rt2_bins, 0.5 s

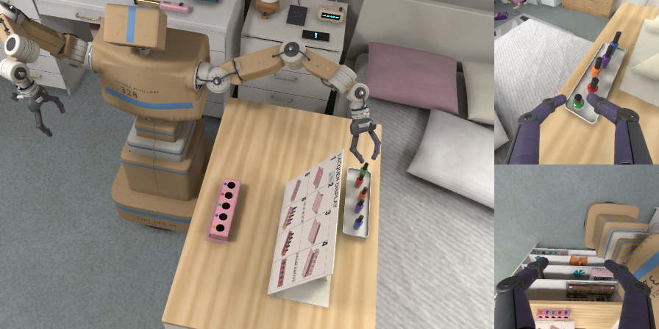R 371 -225 161, -2 26 -97, -100 -1 2, 89, tips 0 -53 146, 0 52 147. L 234 864 104, 60 37 -71, 52 -85 0, 31, tips 0 24 146, 0 -24 147. Base. Camera 1257 553 1404, -57 -6 -82, -19 98 5

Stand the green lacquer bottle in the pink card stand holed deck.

0 128 128 128 128 128 128 76 128 128 128 128 128 128 135 129 105 128 128 133 228 128 121 128 128 134 128 128 128 128
